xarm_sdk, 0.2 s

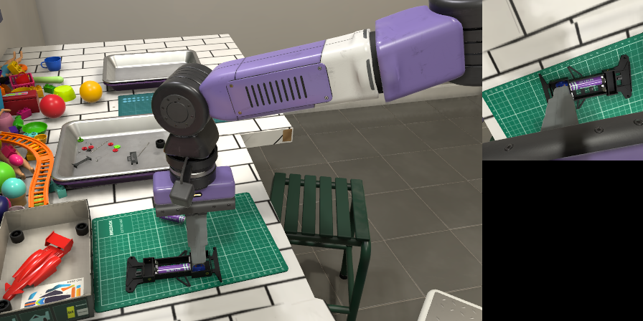R 684 495 37, 0 0 -100, 75 66 0, 0. Camera 348 910 542, 45 -72 -53, -85 -53 0
arm.set_servo_cartesian([683.9, 495.5, 37.3, -179.9, 0.0, 131.5])
arm.set_gripper_position(0)

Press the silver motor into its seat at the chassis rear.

arm.set_servo_cartesian([684.0, 494.9, 52.7, -180.0, 0.0, 131.5])
